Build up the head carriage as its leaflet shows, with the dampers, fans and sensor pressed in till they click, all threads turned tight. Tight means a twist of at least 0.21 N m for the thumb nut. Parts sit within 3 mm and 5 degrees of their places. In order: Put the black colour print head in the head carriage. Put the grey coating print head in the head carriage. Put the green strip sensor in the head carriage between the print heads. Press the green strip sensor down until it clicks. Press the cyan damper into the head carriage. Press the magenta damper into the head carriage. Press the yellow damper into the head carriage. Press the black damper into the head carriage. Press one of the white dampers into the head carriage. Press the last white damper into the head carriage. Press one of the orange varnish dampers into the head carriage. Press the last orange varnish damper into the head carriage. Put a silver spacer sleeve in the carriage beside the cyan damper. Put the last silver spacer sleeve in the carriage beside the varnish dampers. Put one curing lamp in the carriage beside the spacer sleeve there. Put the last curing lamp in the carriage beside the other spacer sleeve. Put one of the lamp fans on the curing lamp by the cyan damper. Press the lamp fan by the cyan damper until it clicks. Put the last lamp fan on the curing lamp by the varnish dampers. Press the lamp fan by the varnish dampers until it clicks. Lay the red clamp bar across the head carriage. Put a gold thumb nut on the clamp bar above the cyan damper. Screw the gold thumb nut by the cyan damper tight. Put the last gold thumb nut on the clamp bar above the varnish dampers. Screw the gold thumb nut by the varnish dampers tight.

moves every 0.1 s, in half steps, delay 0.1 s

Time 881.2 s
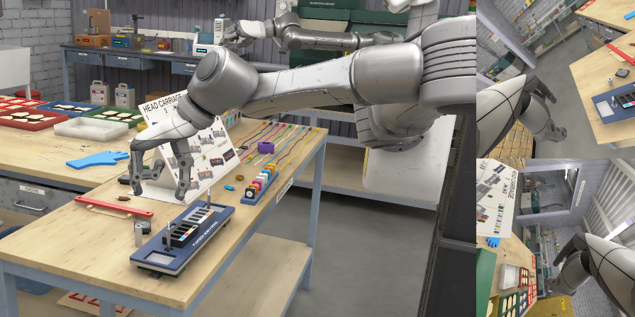C518 R490548694435565539427459445017t515527634i517573635m507547580r490543571e628535686 L469581448500600500599500489037t513486634i516412636m507453580r489457571e567516394

R555690475480500427500e464512506
R558640473489494441500e470510504
R547592474494492460500e478506503
R529546484497494478500
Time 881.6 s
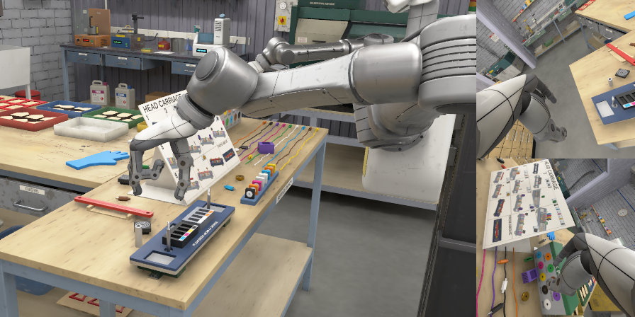C518 R504593688481595524412494453017t515527634i517573635m507547580r490543571e621538687 L469581448500600500599500489037t513486634i516412636m507453580r489457571e567516394

R512516495499498490500
hold
hold
hold
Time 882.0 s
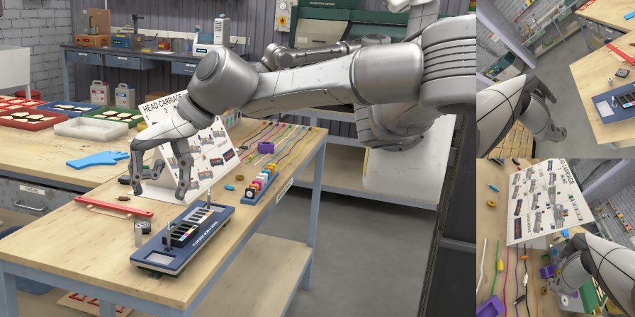C518 R506597687488597523412500452017t515527634i517573635m507547580r490543571e620538688 L469581448500600500599500489037t513486634i516412636m507453580r489457571e567516394

R502498498
hold
R496502500500498500500
R484510499500496500500
R468522498500486500500
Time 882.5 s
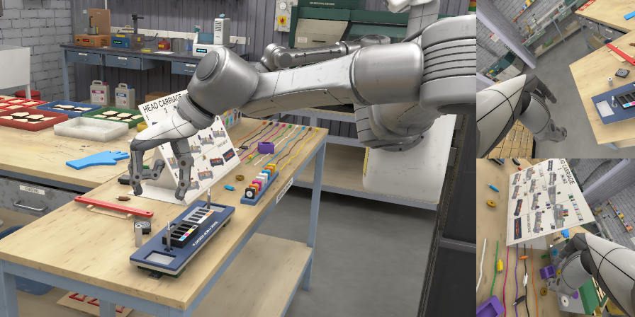C518 R504598687487597522413500451017t515527634i517573635m507547580r490543571e619539688 L469580447500600500599500489037t513486634i516412636m507453580r489457571e567516394

R454532498500472500500
R440540497500458500500
R428548496502448500500
R420556492502442500500
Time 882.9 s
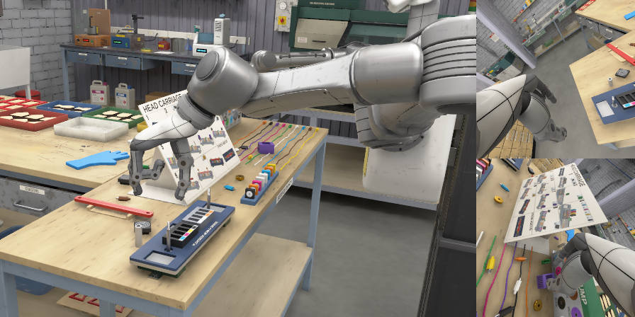C518 R492606687482597518430500429017t515527634i517573635m507547580r490543571e603549688 L469580448500600500599500489037t513486634i516412636m507453580r489457571e567516394

R421558486500438500500
R427556476500442502500
R440554469502450502500
R460548470502464500500
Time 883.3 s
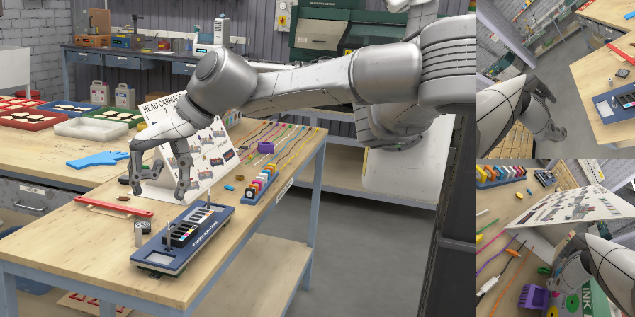C518 R476619682476597509464499407017t515527634i517573635m507547580r490543571e578563682 L468581448500600500599500489037t513486634i516412636m507453580r489457571e567516394

R479540479502482500500
R492526492e477508489
R500512498e492500496
hold
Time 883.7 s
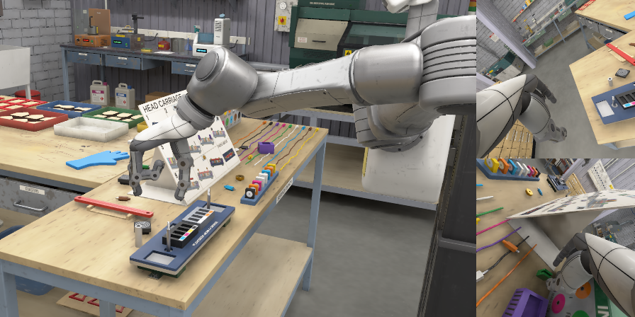C518 R473625679475597507472500404017t515527634i517573635m507547580r490543571e572565679 L469581448500600500599500489037t513486634i516412636m507453580r489457571e567516394

hold
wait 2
R504508502t500503500i499500500
R504518502t501505500i500497500
R502522502t501505500
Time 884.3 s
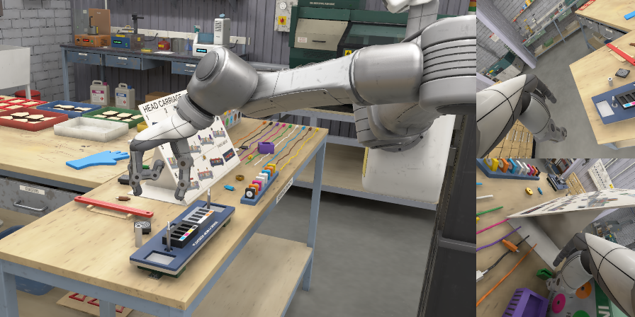C518 R473627679475597508472500404016t515528634i516573635m507547580r490543571e572566678 L469581447500600500599500489037t513486634i516412636m507453580r489457571e567516394

R502516500t501505500i500496500
R502508500t501504500i500496500
Rt501504500
Rt501504500i500496500
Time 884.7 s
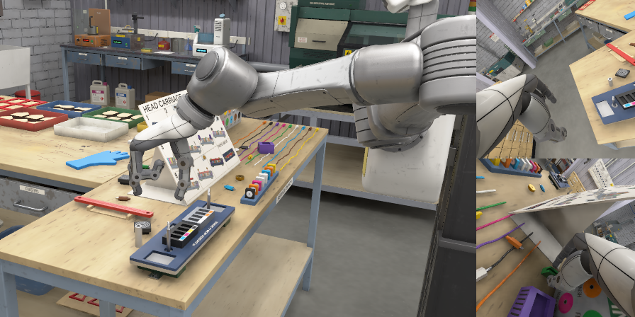C518 R473630679475597507472500404007t516534634i517569635m507547580r490543571e571568678 L469581448500600500599500489037t513486634i516412636m507453580r489457571e567516394

Rt500504500i500496500
Rt500504500i500496500
Rt501504500i501496500
Rt500504499i500496499
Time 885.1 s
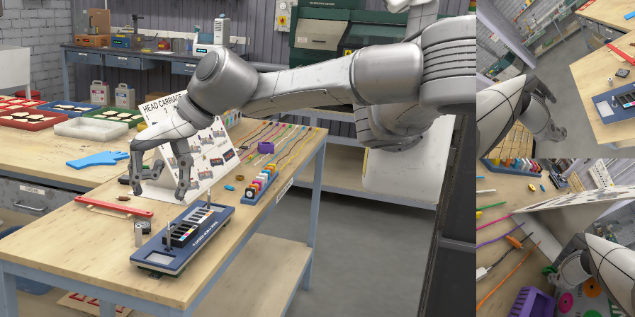C518 R473630679475597507472500404002t516538635i517566636m507547580r490543571e571568678 L469581447500600500599500489037t513486634i516412636m507453580r489457571e567516394

Rt501512495i502487495m500500497r500501497
Rt502520492i503480492r500500497
Rt502521491i504479491m500500496r500500497
R502496498t502522492m500500497r500500497
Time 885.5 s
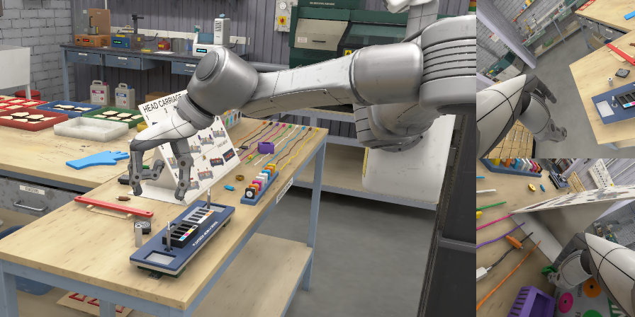C518 R473630679475597508472500404000t517539634i517564635m507548578r490544569e571568678 L469581447500600500599500489037t513486634i516412636m507453580r489457571e567516394

R502484498t502521492m500500497r500500497
R504468500t502521492i503480492m500500497r500500497
R508460504t502521492m500500497r500500497
R514458509t502521492m500500497r500501497
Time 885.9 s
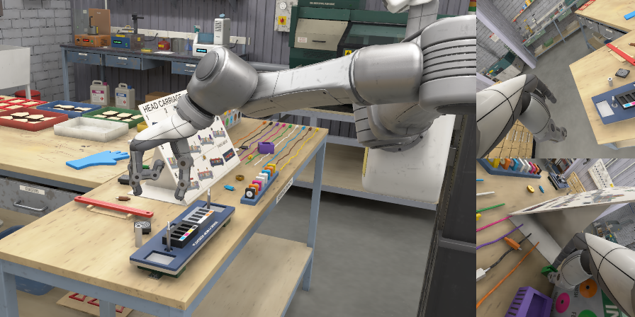C518 R473626680475597508472500404000t517540634i517564635m507548574r490544565e573565679 L469581448500600500599500489037t513486634i516412636m507453580r489457571e567516394

R533458520498504500500t502521492m500500497r500501497
R554456533500510500500t502521492m500500497
R571454530500530500500t502521492m500500497r499501498e594462537
R577450518500550500500t502521492m500500497e620448538
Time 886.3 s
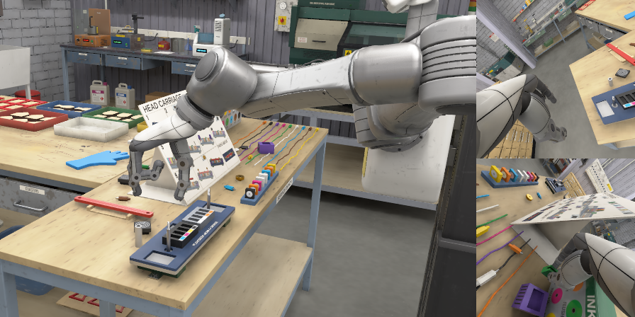C518 R481617684476597509466501406000t517540634i517564635m507548571r490545562e585559684 L468581448500600500599500489037t513486634i516412636m507453580r489457571e567516394

R580450506498562500500t502521492m500501498r499501499e623438531
R576450500498564500500t502521492r500502499e619432516
R572452496498564500500t502521492
R569452492498560500500t502521492
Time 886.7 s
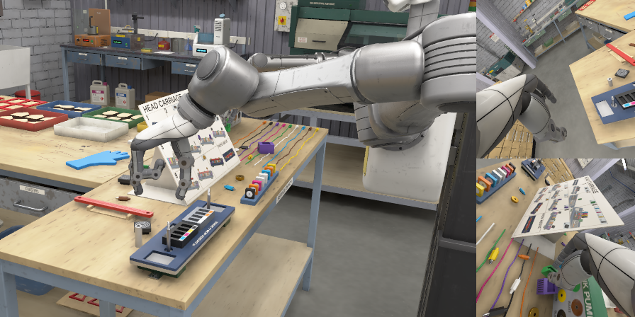C518 R497607686482597519429501429001t517540634i517564635m507549568r489546560e610545689 L469581448500600500599500489037t513486634i516412636m507453580r489457571e567517394

R557460491498544502500t502521492
R544472494500526502500t502521492
R524486497500512500500t502521492
Rt502521492
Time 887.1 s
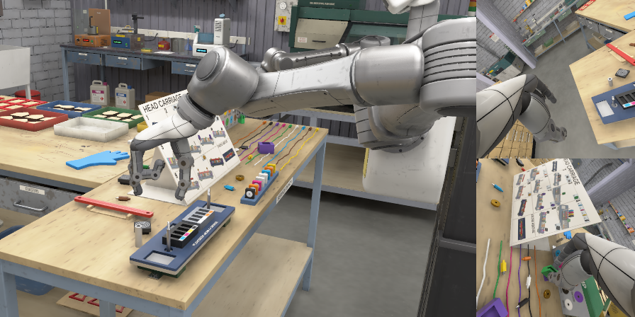C518 R508600685487596523412500452001t517540634i517564635m507549568r489547560e622538687 L469580447500600500599500489037t513486634i516412636m507453580r489457571e567517394

Rt502521492
Rt502521492
Rt502521492
Rt502521492 B495505498
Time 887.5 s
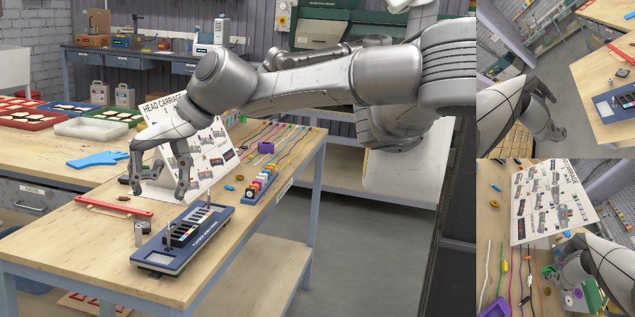C518 R508600685488597523412500453001t517540634i517564635m507549568r489547560e622538687 L468581448500600500599500489037t513486634i516412636m507453580r489457571e567517394

Rt502521492 B486514493
Rt502521492 B475524488
Rt502521492 B466532484
Rt502521492 B460538481
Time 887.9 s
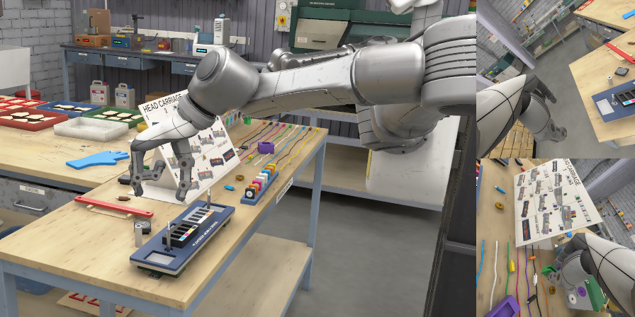C518 R516600680489597523411500455001t517540634i517564635m507549568r489547560e633537675 L471580443500600499599500486037t513486634i516412636m507453580r489457571e569517384

Rt502521492 B456542479
Rt502521492 B455544478
Rt502521492 B456542478
R500500500t502521492 B460539480
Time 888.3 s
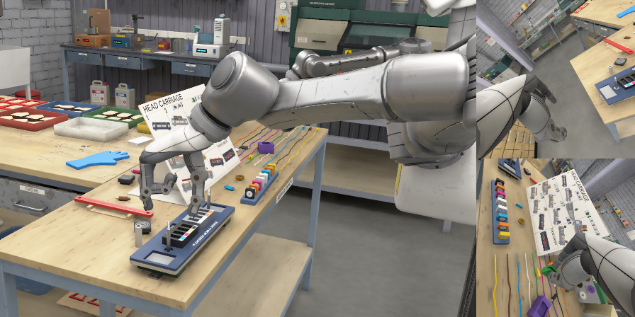C518 R536599661490597524408500460001t517540634i517564635m507549568r489547560e652538651 L477580428500600500598500480037t513486634i516412636m507453580r489457571e570517364

Rt502521492 B466533483
Rt502521492 B475524488
Rt502521492 B484515492
Rt502521492
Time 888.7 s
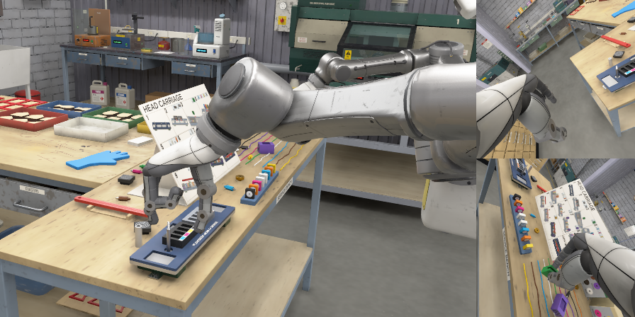C518 R550599647491596525407500464001t517540634i517564635m507549568r489547560e664538635 L480581417500600500597500476037t513486634i516412636m507453580r489457571e570517351

R502504506498500500500t502521492
Rt502521492
R502498500t502521492
Rt502521492
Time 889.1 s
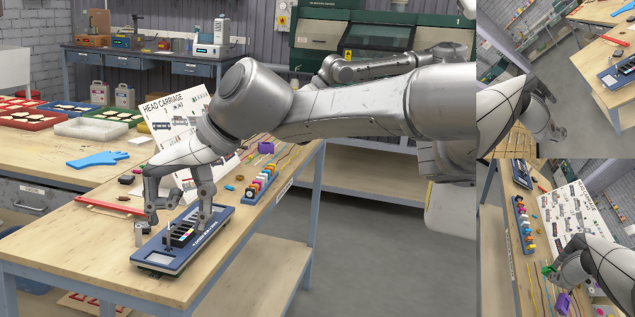C518 R551600648491597524406500465001t517540634i517564635m507549568r489547560e664538635 L480581419500600500597500476037t513486634i516412636m507453580r489457571e570517351

Rt502521492
Rt502521492
Rt502521492
Rt502521492
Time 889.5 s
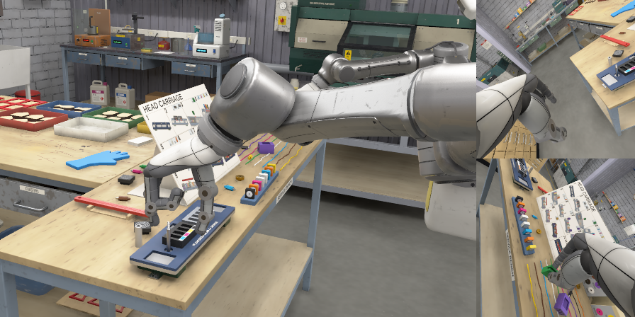C518 R551599648491597524406500465001t517540634i517564635m507549568r489547560e664538635 L480580417500600500597500476037t513486634i516412636m507453580r489457571e570517351

Rt502521492
Rt502521492
R499486490t502521492
R489470477t502521492
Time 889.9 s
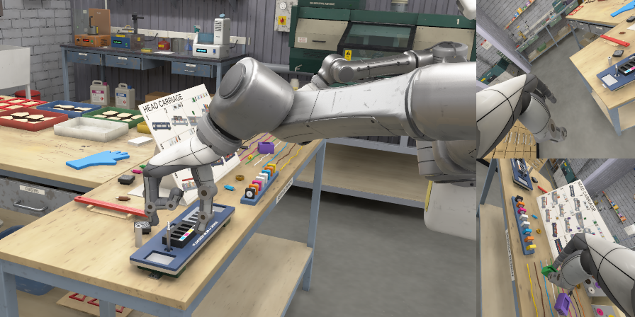C518 R551599648491597524406500465001t517540634i517564635m507549568r489547560e664538635 L480580418500600500597500476037t513486634i516412636m507453580r489457571e570517351

R472462452500502500500t502521492
R458464428500506500500t502521492
R445474405500510500500t502521492
R439484395500514500500t502521492
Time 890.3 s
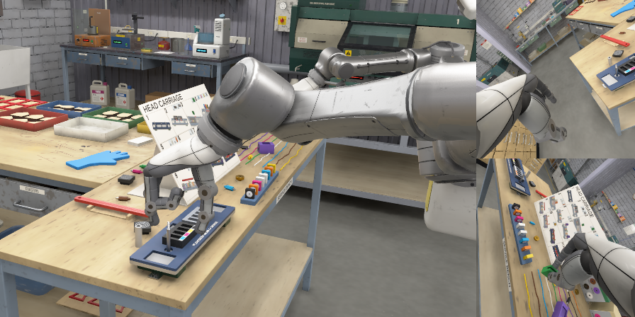C518 R544592636492597524406500467001t517540634i517564635m507549568r489547560e657539636 L480580418500600500597500476037t513486634i516412636m507453580r489457571e570517351

R438492393500518500500t502521492
R438496393500520502500t502521492
R436500390500522502500t502521492e388534500
R438502391500522500500t502521492e376534491
